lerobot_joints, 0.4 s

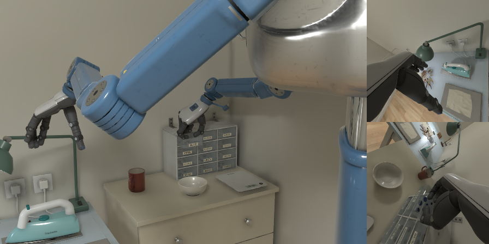R joints 4 38 24 60 65 -62 -98, 584 -797 218, 18 -31 -93, 72 69 -9, 13, tips 24 41 154, 25 89 155, 9 62 103, -14 55 90, -31 57 81. L joints 47 7 -60 76 13 -75 56, 830 -80 387, 0 0 -100, -100 0 0, 136, tips 21 15 175, 30 -148 177, 6 -149 178, -18 -150 173, -40 -147 146. Torso joints 836. Camera 6 1099 805, 30 -92 -25, -95 -30 -2
{"right_j1.pos": 4.1, "right_j2.pos": 37.8, "right_j3.pos": 23.7, "right_j4.pos": 59.6, "right_j5.pos": 65.0, "right_j6.pos": -61.7, "right_j7.pos": -97.7, "right_grip.pos": 9, "right_thumb_x.pos": 24.1, "right_thumb_y.pos": 41.4, "right_thumb_z.pos": 153.7, "right_index_x.pos": 25.0, "right_index_y.pos": 88.8, "right_index_z.pos": 155.2, "right_middle_x.pos": 9.2, "right_middle_y.pos": 61.7, "right_middle_z.pos": 103.2, "right_ring_x.pos": -13.5, "right_ring_y.pos": 55.2, "right_ring_z.pos": 90.1, "right_little_x.pos": -30.8, "right_little_y.pos": 56.5, "right_little_z.pos": 80.6, "left_j1.pos": 47.2, "left_j2.pos": 6.9, "left_j3.pos": -59.9, "left_j4.pos": 75.6, "left_j5.pos": 12.6, "left_j6.pos": -75.1, "left_j7.pos": 56.1, "left_grip.pos": 100, "left_thumb_x.pos": 21.3, "left_thumb_y.pos": 15.4, "left_thumb_z.pos": 175.3, "left_index_x.pos": 29.9, "left_index_y.pos": -148.5, "left_index_z.pos": 177.0, "left_middle_x.pos": 5.7, "left_middle_y.pos": -149.0, "left_middle_z.pos": 177.9, "left_ring_x.pos": -17.8, "left_ring_y.pos": -149.9, "left_ring_z.pos": 172.6, "left_little_x.pos": -39.9, "left_little_y.pos": -147.0, "left_little_z.pos": 145.9, "t1.pos": 835.9}

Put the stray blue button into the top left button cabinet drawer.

{"right_j1.pos": 1.8, "right_j2.pos": 38.5, "right_j3.pos": 24.4, "right_j4.pos": 65.0, "right_j5.pos": 64.4, "right_j6.pos": -63.4, "right_j7.pos": -93.5, "right_grip.pos": 8, "right_thumb_x.pos": 24.7, "right_thumb_y.pos": 45.0, "right_thumb_z.pos": 154.2, "right_index_x.pos": 24.8, "right_index_y.pos": 89.3, "right_index_z.pos": 155.6, "right_middle_x.pos": 8.7, "right_middle_y.pos": 62.1, "right_middle_z.pos": 102.7, "right_ring_x.pos": -14.1, "right_ring_y.pos": 56.4, "right_ring_z.pos": 92.7, "right_little_x.pos": -29.8, "right_little_y.pos": 55.9, "right_little_z.pos": 82.5, "left_j1.pos": 47.2, "left_j2.pos": 7.0, "left_j3.pos": -59.8, "left_j4.pos": 75.8, "left_j5.pos": 12.6, "left_j6.pos": -75.2, "left_j7.pos": 56.1, "left_grip.pos": 100, "left_thumb_x.pos": 21.3, "left_thumb_y.pos": 15.4, "left_thumb_z.pos": 175.3, "left_index_x.pos": 29.9, "left_index_y.pos": -148.4, "left_index_z.pos": 177.0, "left_middle_x.pos": 5.7, "left_middle_y.pos": -149.0, "left_middle_z.pos": 177.9, "left_ring_x.pos": -17.8, "left_ring_y.pos": -150.0, "left_ring_z.pos": 172.6, "left_little_x.pos": -39.9, "left_little_y.pos": -147.0, "left_little_z.pos": 145.9, "t1.pos": 835.8}
